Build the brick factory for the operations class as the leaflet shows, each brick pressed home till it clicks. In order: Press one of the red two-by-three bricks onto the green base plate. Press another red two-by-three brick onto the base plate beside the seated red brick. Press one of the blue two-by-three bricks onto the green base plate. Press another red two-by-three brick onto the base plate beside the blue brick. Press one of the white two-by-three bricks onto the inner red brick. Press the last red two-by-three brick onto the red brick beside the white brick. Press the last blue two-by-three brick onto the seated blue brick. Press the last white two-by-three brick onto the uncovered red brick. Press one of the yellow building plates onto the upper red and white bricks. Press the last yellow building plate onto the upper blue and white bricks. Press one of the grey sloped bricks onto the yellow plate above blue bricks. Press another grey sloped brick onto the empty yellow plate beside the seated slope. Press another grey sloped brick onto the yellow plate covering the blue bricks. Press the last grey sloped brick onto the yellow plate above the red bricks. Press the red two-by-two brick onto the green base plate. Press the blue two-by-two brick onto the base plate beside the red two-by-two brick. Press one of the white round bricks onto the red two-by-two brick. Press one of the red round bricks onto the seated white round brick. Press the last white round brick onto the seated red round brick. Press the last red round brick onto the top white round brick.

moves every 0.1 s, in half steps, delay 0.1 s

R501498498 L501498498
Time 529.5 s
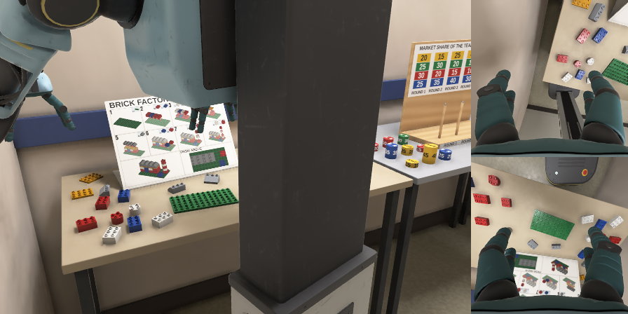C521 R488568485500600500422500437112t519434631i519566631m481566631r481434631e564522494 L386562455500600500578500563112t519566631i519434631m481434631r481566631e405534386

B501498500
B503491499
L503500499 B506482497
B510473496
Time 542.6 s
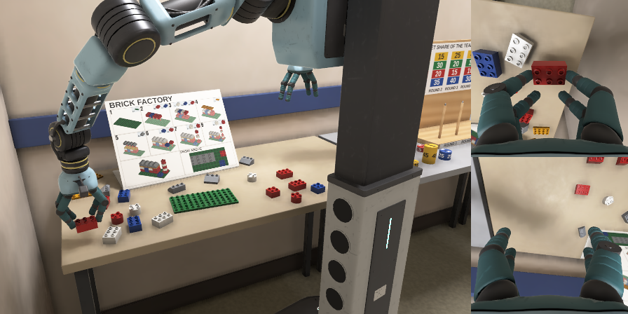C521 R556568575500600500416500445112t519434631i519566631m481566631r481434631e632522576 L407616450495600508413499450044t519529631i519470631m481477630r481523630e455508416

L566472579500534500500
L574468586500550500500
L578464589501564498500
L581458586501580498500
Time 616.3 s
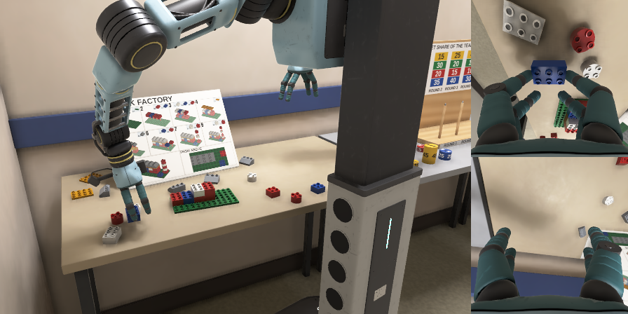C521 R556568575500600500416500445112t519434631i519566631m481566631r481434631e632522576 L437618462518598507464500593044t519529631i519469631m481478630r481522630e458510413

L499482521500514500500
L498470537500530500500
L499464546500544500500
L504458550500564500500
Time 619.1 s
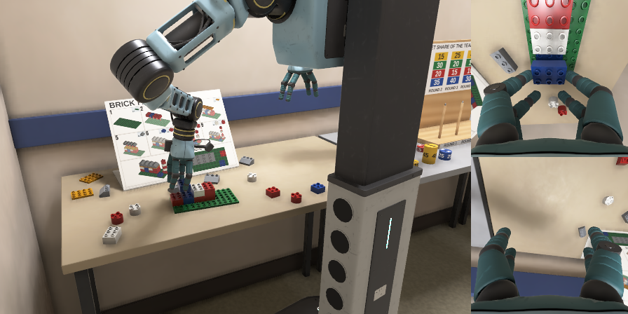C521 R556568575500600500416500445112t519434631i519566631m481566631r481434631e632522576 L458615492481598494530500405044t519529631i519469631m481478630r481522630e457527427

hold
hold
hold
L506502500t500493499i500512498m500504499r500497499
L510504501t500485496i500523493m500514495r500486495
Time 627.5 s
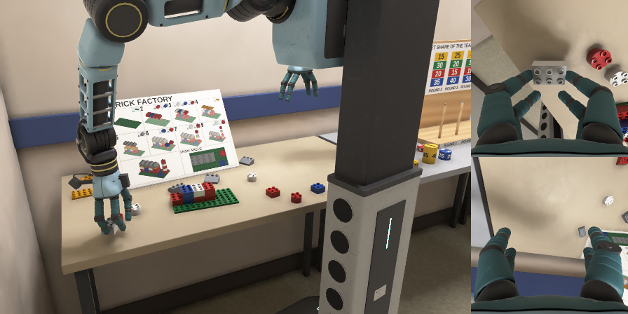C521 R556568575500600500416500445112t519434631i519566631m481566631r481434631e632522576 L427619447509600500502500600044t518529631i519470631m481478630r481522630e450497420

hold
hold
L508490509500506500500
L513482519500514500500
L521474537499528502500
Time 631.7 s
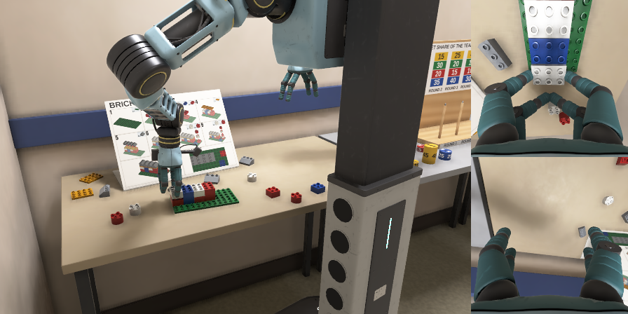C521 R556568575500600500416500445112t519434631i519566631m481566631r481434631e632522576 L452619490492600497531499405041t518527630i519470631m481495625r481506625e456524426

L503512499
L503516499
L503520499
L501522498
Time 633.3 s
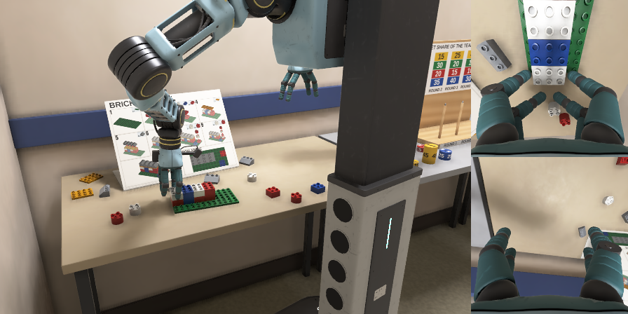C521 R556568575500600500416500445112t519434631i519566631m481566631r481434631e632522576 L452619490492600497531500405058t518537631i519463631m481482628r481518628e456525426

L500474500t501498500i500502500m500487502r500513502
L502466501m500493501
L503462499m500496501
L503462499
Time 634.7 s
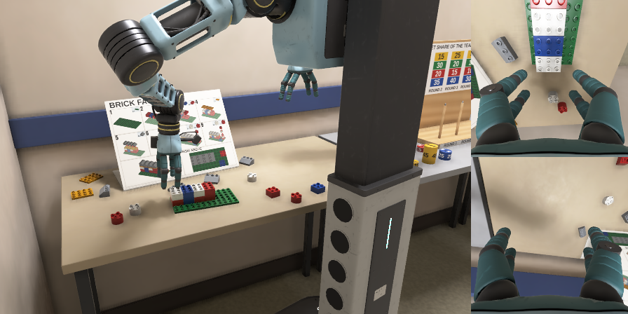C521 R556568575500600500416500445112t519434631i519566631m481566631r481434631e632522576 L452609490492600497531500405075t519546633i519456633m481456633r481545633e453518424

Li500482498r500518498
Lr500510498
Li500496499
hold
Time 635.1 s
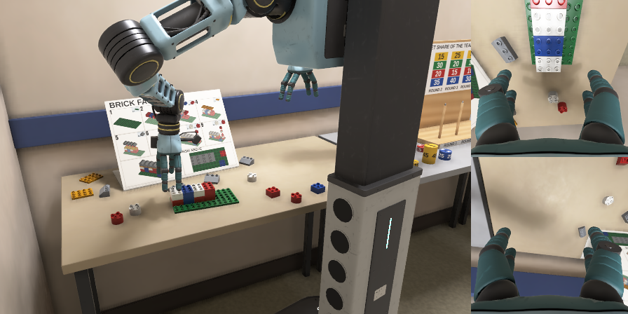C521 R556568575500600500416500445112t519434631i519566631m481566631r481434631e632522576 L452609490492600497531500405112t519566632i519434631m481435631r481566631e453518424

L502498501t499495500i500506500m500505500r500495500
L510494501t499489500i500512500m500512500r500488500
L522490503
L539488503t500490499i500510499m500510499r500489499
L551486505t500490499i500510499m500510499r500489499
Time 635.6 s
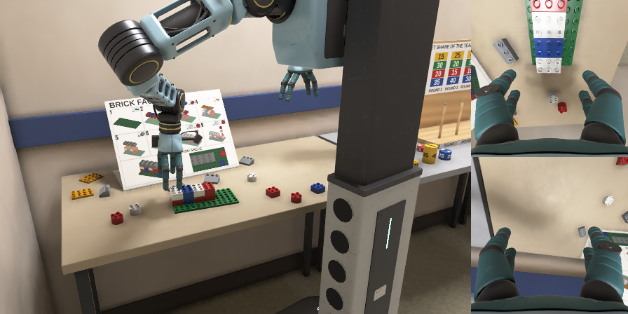C521 R556568575500600500416500445112t519434631i519566631m481566631r481434631e632522576 L453609490492600497531500405096t518556632i519444632m481444632r481556632e453518424

L562486504t500490498i500511498m500510498r500489497
L566488503501498498500t500488490i500512491m500511492r500488490
L563494500t500485484i500515485m500514486r500484484
L555498500t500490492i500510494m500511494r500490495
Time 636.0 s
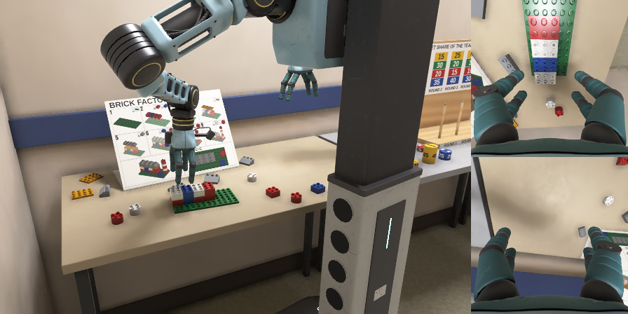C521 R556568575500600500416500445112t519434631i519566631m481566631r481434631e632522576 L463606491492600497531500405070t518543628i519457629m481456629r481543628e454520424

L543502498t501494499i500513497m500514496r500488497
L533504496t501497496i500504494m500504494r500496495
L520504496i500501494r500499494
Li500499494m500499494r500501494
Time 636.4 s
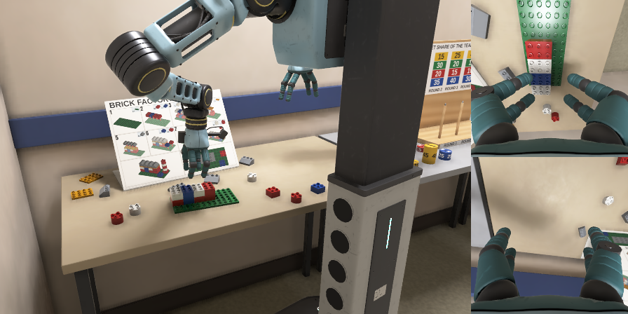C521 R556568575500600500416500445112t519434631i519566631m481566631r481434631e632522576 L471606491492600497532500405045t519531619i519470620m481470620r481529620e456523425

Lt500497499i500504498m500504498r500496498
Lt500500499i500500498m500500498r500500499
hold
B500501500
Li500499500 B503507497
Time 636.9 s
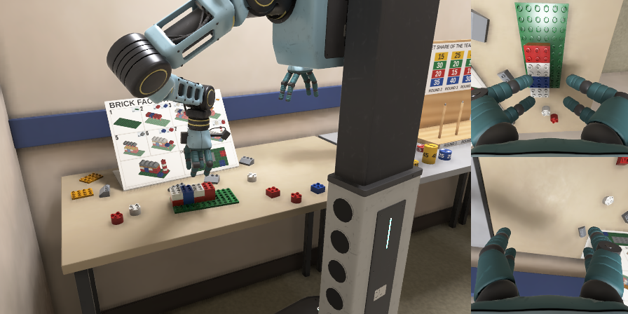C521 R556568575500600500416500445112t519434631i519566631m481566631r481434631e632522576 L472607491493600497532500405043t519530614i519470614m481470615r481529615e456524425

B507518493
L496500499 B512530488
B516541484
B521550480
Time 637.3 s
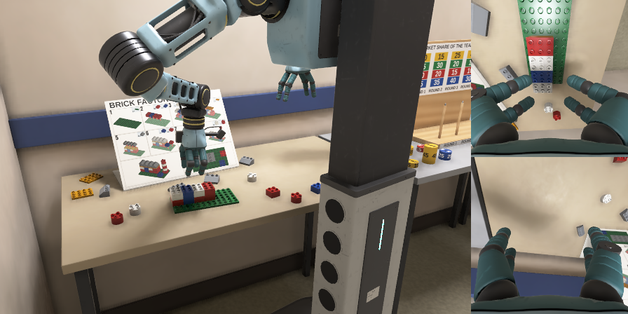C521 R553568574499600500415499447112t519434631i519566631m481566631r481434631e627522573 L467606492492600497530500405044t519530614i519470614m481470614r481530615e448524425

B523556477
B524559476
B524558476
B523555478
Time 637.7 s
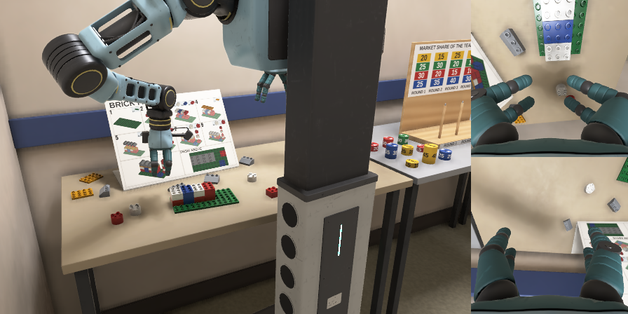C521 R533568570500600500412500452112t519434631i519566631m481566631r481434631e609522565 L442607494492600498524500403044t519530614i519470614m481470614r481530614e421524429

B520549481
B516540484
B511528488
B506516493
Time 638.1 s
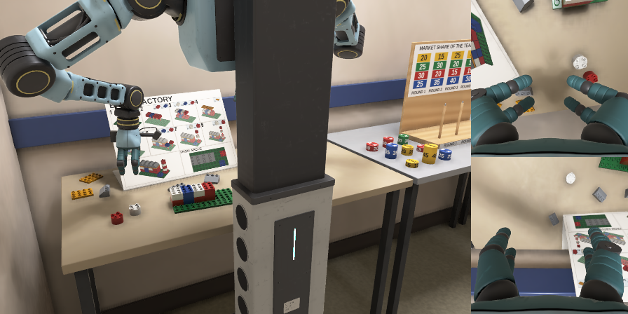C521 R516568568500600500409500457112t519434631i519566631m481566631r481434631e592522558 L421607497493600498518500402044t519530614i519470614m481470614r481530614e396524433

hold
hold
hold
hold
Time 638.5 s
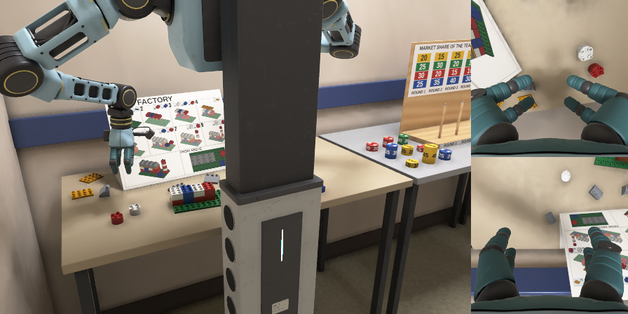C521 R514568567500600500409500459112t519434631i519566631m481566631r481434631e589522556 L418606498492600498517500401044t519530614i519470614m481470614r481530614e392524434

hold
hold
hold
hold
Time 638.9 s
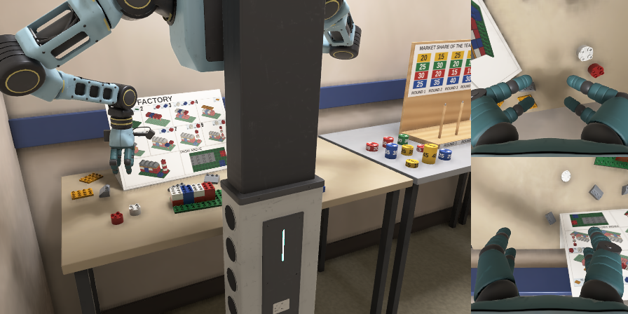C521 R513568567500600500409500459112t519434631i519566631m481566631r481434631e589522557 L417607498492600498517500401044t519530614i519470614m481470614r481530614e392524434

hold
L490502499
L473506497500498500500
L454510499500494500500
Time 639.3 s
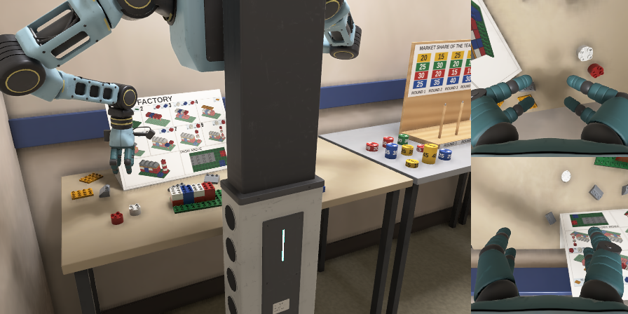C521 R514568567500600500409500459112t519434631i519566631m481566631r481434631e589522557 L417607498492600498517500401044t519530614i519470614m481470614r481530614e392523434

L441514501501492498500
L422522505501486496500
L410528512502478494500
L401536519503470492500
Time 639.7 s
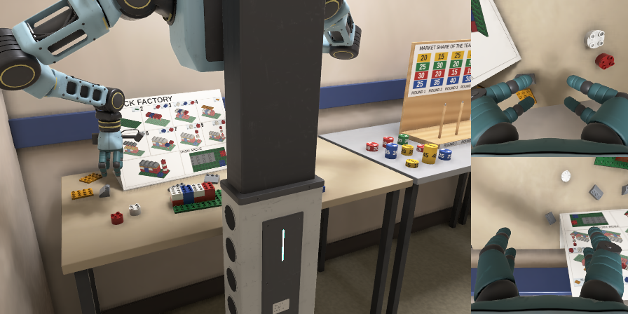C521 R514568567500600500409500459112t519434631i519566631m481566631r481434631e589522557 L407609498493600498521499402044t519530614i519470614m481470614r481530614e390520434

L399540525504468493500
L408542528504470495500
L420540532503478497500
L437536530503486499500
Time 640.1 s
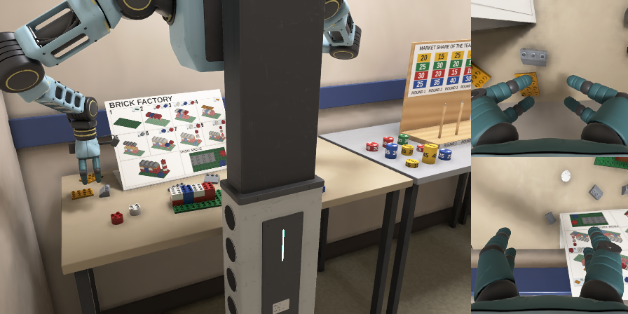C521 R514568567500600500409500459112t519434631i519566631m481566631r481434631e589522557 L390617502499600499539499408044t519530614i519470614m481470614r481530614e391523437

L451532526503492499500
L468528519
L480522514502498501500
L491514508
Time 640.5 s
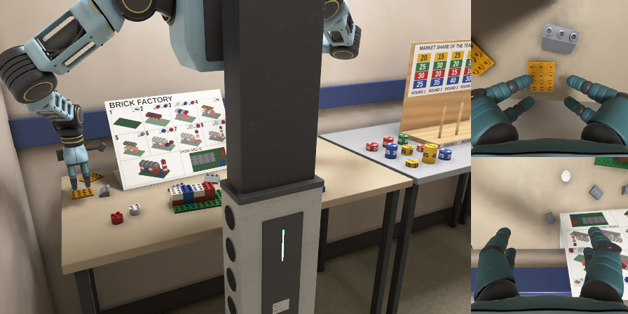C521 R514568567500600500409500459112t519434631i519566631m481566631r481434631e589522557 L379623508501600500545499411044t519530614i519470614m481470614r481530614e393531443

hold
L501500498499500502500
L503498499
hold
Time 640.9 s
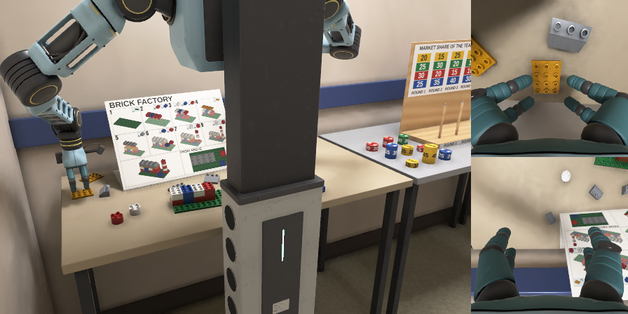C521 R514568567500600500409500459112t519434631i519566631m481566631r481434631e589522557 L378625508500600500546500411044t519530614i519470614m481470614r481530614e394531444

hold
L503502505500502500500
L502506511
L502510511502504501500
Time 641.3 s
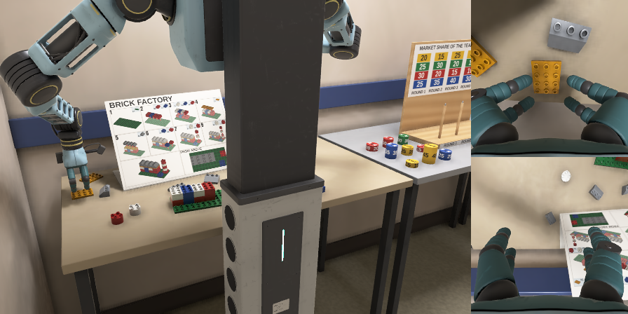C521 R514568567500600500409500459112t519434631i519566631m481566631r481434631e589522557 L378625509500600500546500411044t519530614i519470614m481470614r481530614e394532444

L503514505
L501520498
L501524498t500496496i500504496m500504496r500496496
L501522498
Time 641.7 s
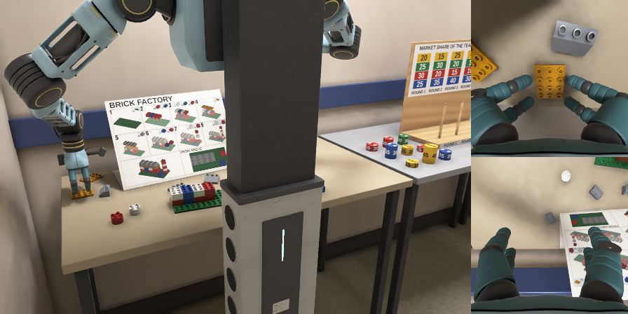C521 R514568567500600500409500459112t519434631i519566631m481566631r481434631e589522557 L378628510500600500544500410044t519530614i519470614m481470614r481530614e395534446

L503516499
L503510499t500497498i500503498m500503498r500498498
L503506499t500496499i500503498m500503498r500497498
L501504498i500504499m500504499
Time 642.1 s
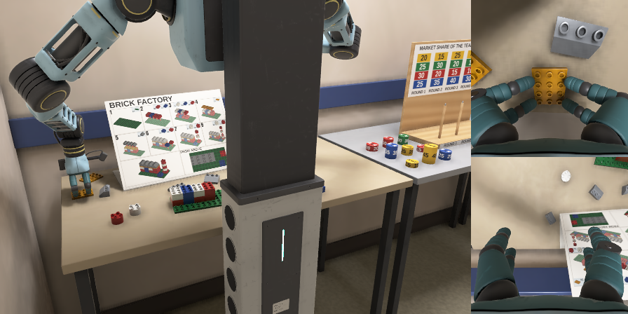C521 R514568567500600500409500459112t519434631i519566631m481566631r481434631e589522557 L378631510500600500544500410035t519526610i519474610m481474610r481526611e396535447

L501504498t500495500i500504499m500504499r500497499
L501504498t500495500i500505500m500505500r500496500
Lt500499500i500505500m500505500r500497500
L503506499t500499499i500501499m500501499r500499499
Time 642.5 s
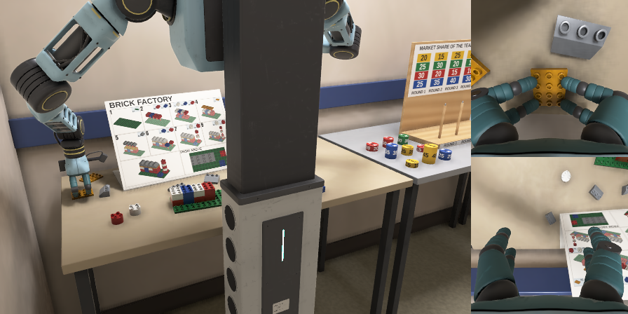C521 R514568567500600500409500459112t519434631i519566631m481566631r481434631e589522557 L378632510500600501544501410028t519521610i519477610m481477609r481523609e397536448

L503506499t500497497i500504497m500504497r500497498
L503502499t500495497i500506496m500506496r500494497
L501496498t500494497i500508496m500507496r500493497
L501488498
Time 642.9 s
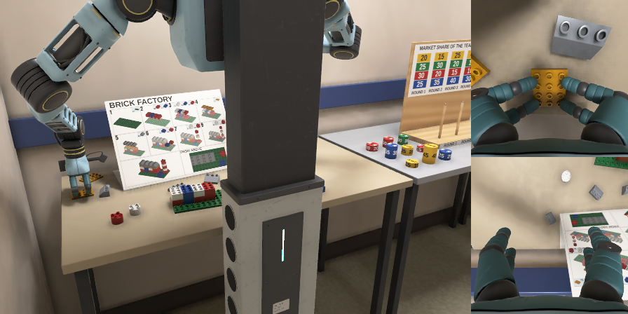C521 R514568567500600500409500459112t519434631i519566631m481566631r481434631e589522557 L378632510500600501544501410029t519522609i519477609m481478609r481523609e397536448

L501478498
L503472499
L503468499
L501468498
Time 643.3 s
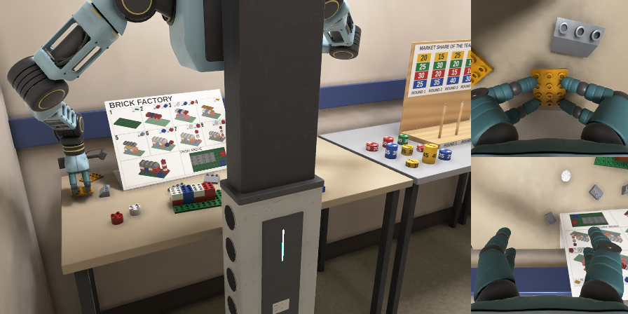C521 R514568567500600500409500459112t519434631i519566631m481566631r481434631e589522557 L378628510500600500544501410028t519522609i519477609m481478609r481523609e395534446

L501470498
L501480498
hold
hold
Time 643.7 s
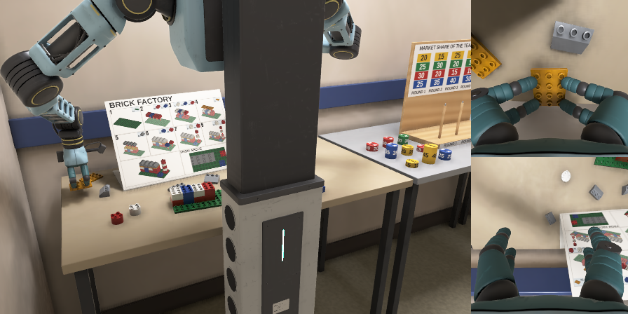C521 R514568567500600500409500459112t519434631i519566631m481566631r481434631e589522557 L378624510500600501544501410028t519522609i519477609m481478609r481523609e394532444

hold
L514492496
L528486491
L550478483
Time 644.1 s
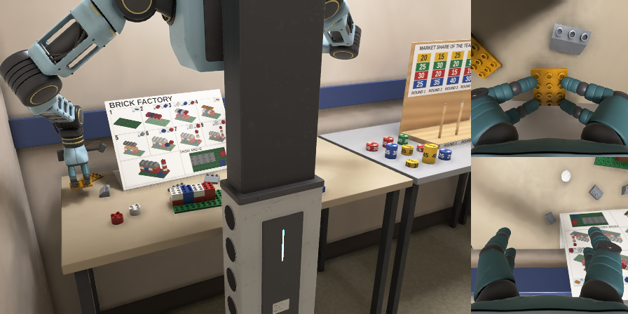C521 R514568567500600500409500459112t519434631i519566631m481566631r481434631e589522557 L379623510500600500544500410028t519522609i519477609m481478609r481523609e394531444

L567474476
L590468471498502499500
L606464468
L617462466501504498500
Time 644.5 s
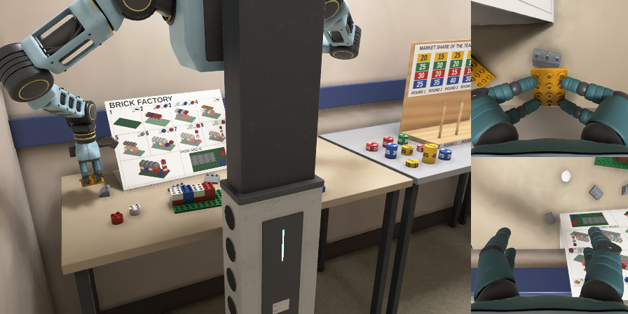C521 R514568567500600500409500459112t519434631i519566631m481566631r481434631e589522557 L392618506499600500544500410028t519522609i519477609m481478609r481523609e393528439

L622462465501506498500
L625462466501508498500
L628462471498508499500
L629464480498508499500
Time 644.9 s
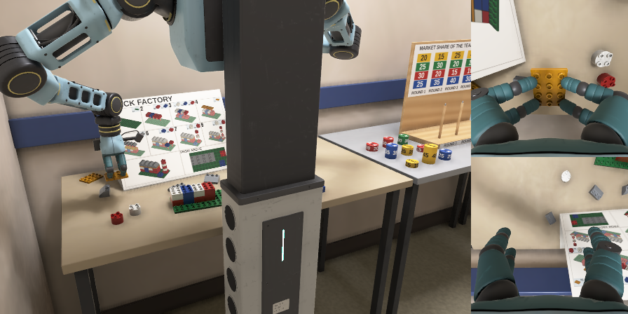C521 R514568567500600500409500459112t519434631i519566631m481566631r481434631e589522557 L413612500499600501540501408028t519522609i519477609m481478609r481523609e392524434

L630468489501508498500
L631476500501508498500
L633482507501508498500
L635486507500508500500
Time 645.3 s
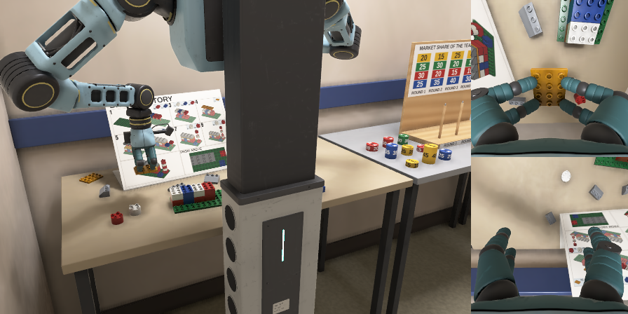C521 R514568567500600500409500459112t519434631i519566631m481566631r481434631e589522557 L440606499500600501535501406028t519522609i519477609m481478609r481522609e400535435

L634490503500508500500e569576538
L629498499
L621506497501504498500
L603518495
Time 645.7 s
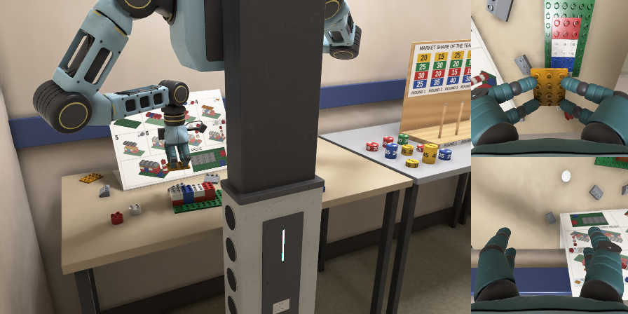C521 R514568567500600500409500459112t519434631i519566631m481566631r481434631e589522557 L460605499499600501532501405028t519522609i519477609m481478609r481522609e409546440

L584528495501502498500
L557542494
L535550495500502500500
L518548496
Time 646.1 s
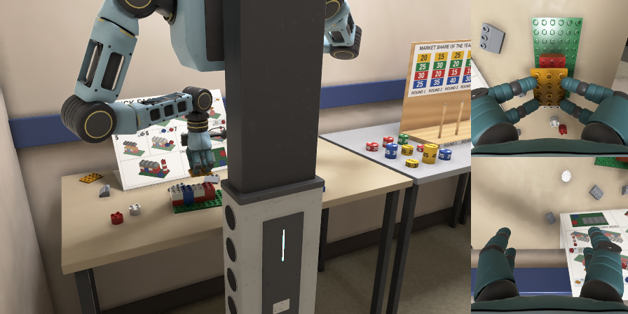C521 R514568567500600500409500459112t519434631i519566631m481566631r481434631e589522557 L474611499500600501531501405028t519522609i519477609m481478609r481522609e421553443

L507538498
L501524498
hold
hold
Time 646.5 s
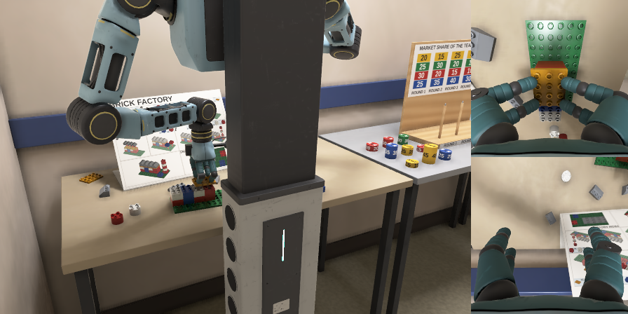C521 R514568567500600500409500459112t519434631i519566631m481566631r481434631e589522557 L476618499499600501530501405028t519522609i519477609m481478609r481522609e423554444

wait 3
L496500494
L494502492500502500500
L494504494
L497506495
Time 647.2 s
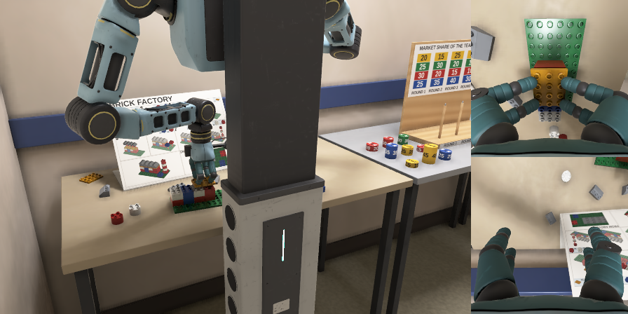C521 R514568567500600500409500459112t519434631i519566631m481566631r481434631e589522557 L475618498500600501530501405028t519522609i519477609m481478609r481522609e423554443

L499506497
L501506498
L501506498
L501506498
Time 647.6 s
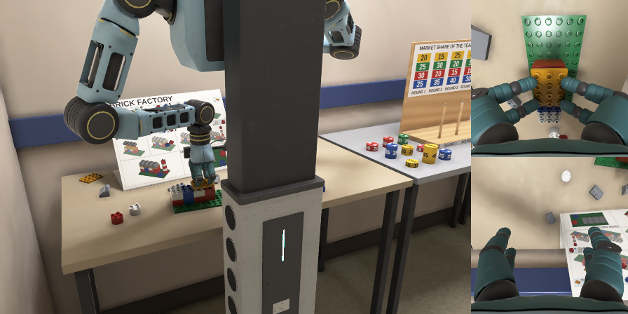C521 R514568567500600500409500459112t519434631i519566631m481566631r481434631e589522557 L475619498500600500529501404028t519522609i519477609m481478609r481522609e422554443

hold
hold
L499498497
L499496497
L498494499
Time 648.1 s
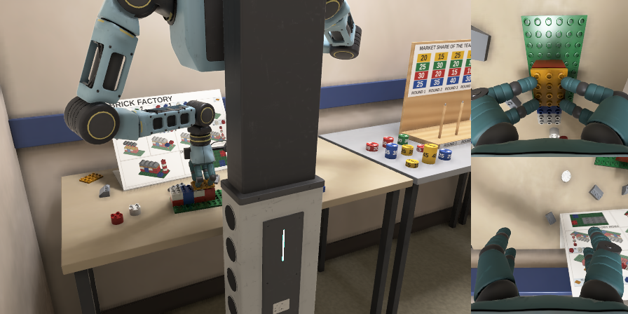C521 R514568567500600500409500459112t519434631i519566631m481566631r481434631e589522557 L475619498500600501529501404028t519522609i519477609m481478609r481523609e423554443

L500496500
hold
L501502498
L501504498
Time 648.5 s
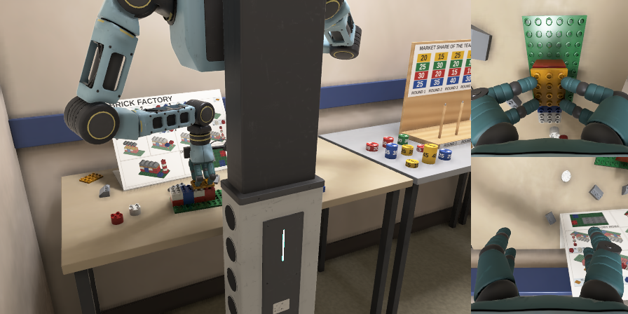C521 R514568567500600500409500459112t519434631i519566631m481566631r481434631e589522557 L475619498500600500529501404028t519522609i519477609m481478609r481523609e422554443

L501506498
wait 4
L499506497
L499512497
L499516497
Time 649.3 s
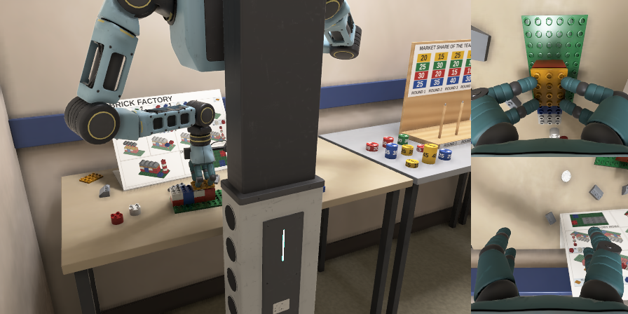C521 R514568567500600500409500459112t519434631i519566631m481566631r481434631e589522557 L475620498500600501529501404028t519522609i519477609m481478609r481523609e423554443

L499522497
L499528497
L499532497
hold
